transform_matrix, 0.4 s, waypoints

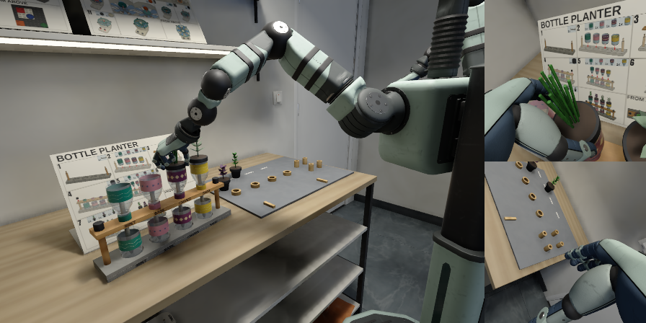R 389 -235 1133, 1 0 -100, 64 76 1, 81, tips 13 -10 103, 18 89 104, 3 90 105, -11 90 102. L 255 694 1022, 45 -6 -89, -14 -99 0, 53, tips 14 -5 105, 20 -70 105, 5 -70 105, -9 -37 47. Base. Camera -463 679 1218, 93 -24 -28, -27 -96 -5
right matrix: -0.764 0.645 0.007 0.389 0.645 0.764 0.001 -0.235 -0.005 0.005 -1.000 1.133; gripper: 0.081; thumb: 0.013 -0.010 0.103; index: 0.018 0.089 0.104; middle: 0.003 0.090 0.105; ring: -0.011 0.090 0.102
left matrix: 0.881 -0.142 0.451 0.255 -0.129 -0.990 -0.061 0.694 0.455 -0.004 -0.890 1.022; gripper: 0.053; thumb: 0.014 -0.005 0.105; index: 0.020 -0.070 0.105; middle: 0.005 -0.070 0.105; ring: -0.009 -0.037 0.047
base: 0.000 0.000 0.000

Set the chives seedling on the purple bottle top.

right matrix: -0.764 0.645 0.007 0.389 0.645 0.764 0.000 -0.235 -0.005 0.005 -1.000 1.133
left matrix: 0.881 -0.143 0.451 0.256 -0.129 -0.990 -0.060 0.694 0.455 -0.005 -0.890 1.023; gripper: 0.060; thumb: 0.013 0.000 0.105; index: 0.020 -0.074 0.105; middle: 0.005 -0.074 0.105; ring: -0.009 -0.036 0.047
